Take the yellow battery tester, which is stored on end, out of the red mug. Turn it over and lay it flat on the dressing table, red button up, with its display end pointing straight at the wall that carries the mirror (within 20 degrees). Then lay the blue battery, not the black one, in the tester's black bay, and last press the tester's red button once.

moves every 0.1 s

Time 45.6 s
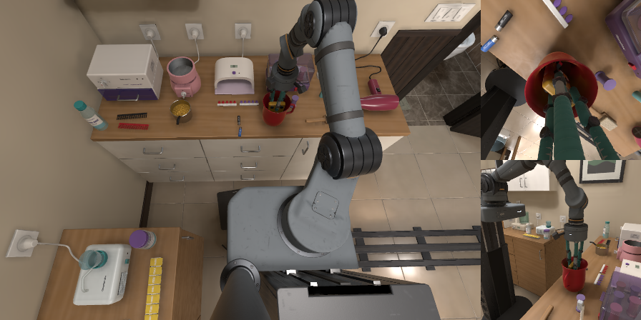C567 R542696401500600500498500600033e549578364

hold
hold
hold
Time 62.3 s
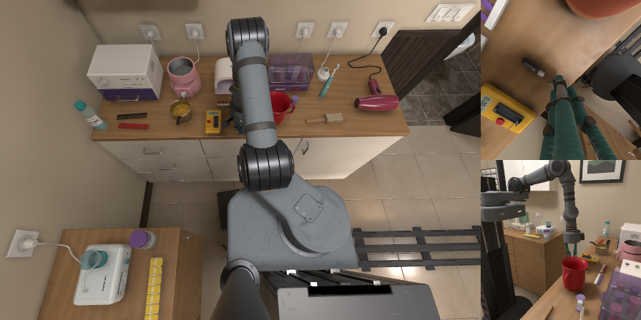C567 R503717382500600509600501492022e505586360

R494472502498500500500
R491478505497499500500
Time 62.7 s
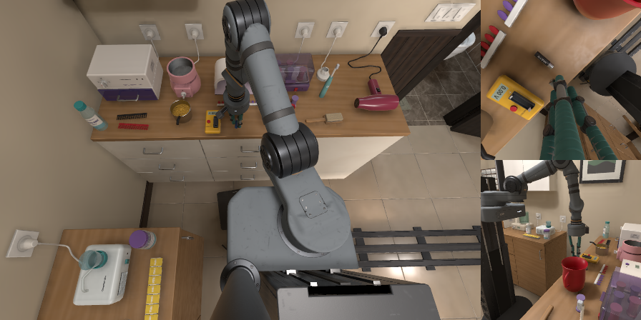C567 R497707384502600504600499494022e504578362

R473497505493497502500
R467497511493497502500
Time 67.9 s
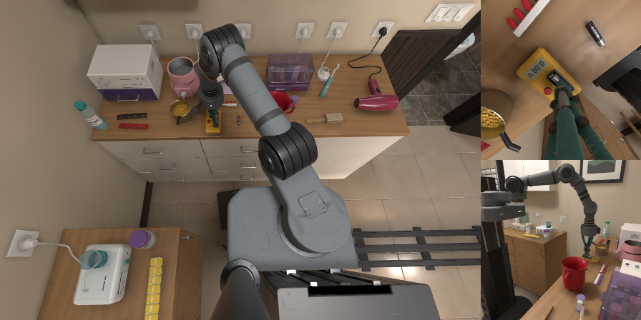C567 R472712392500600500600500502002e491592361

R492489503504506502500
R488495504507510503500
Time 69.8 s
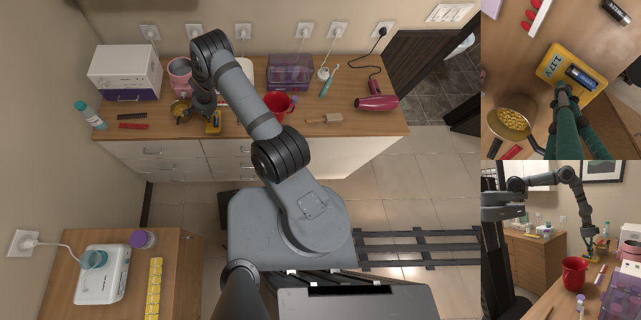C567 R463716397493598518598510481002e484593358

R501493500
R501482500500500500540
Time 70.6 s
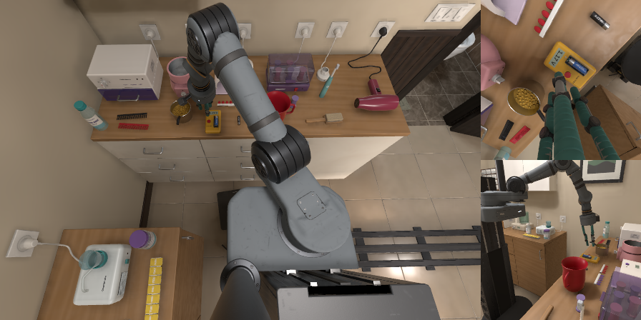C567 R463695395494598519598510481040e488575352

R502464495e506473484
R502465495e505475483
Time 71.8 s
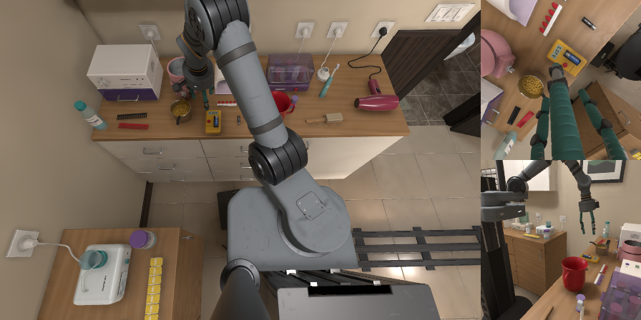C567 R464676392494598518598510481069e492562344

hold
hold
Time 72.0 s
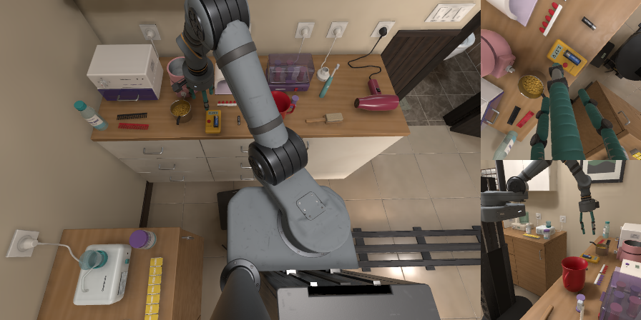C567 R464676392494598518598510481070e492561344

hold
hold
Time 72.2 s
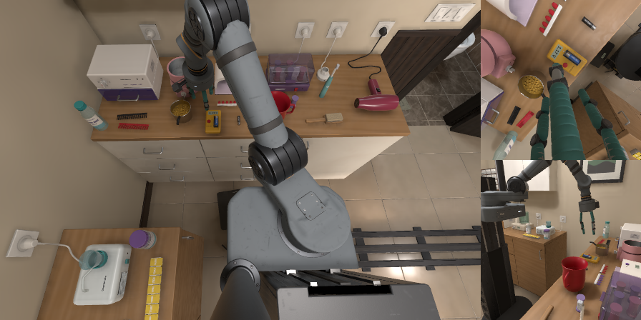C567 R464676392494598518598510481070e492562344

hold
hold
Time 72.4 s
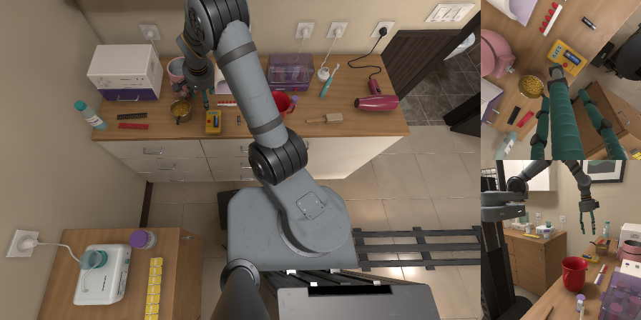C567 R464676392494598518598510481070e492562344

done
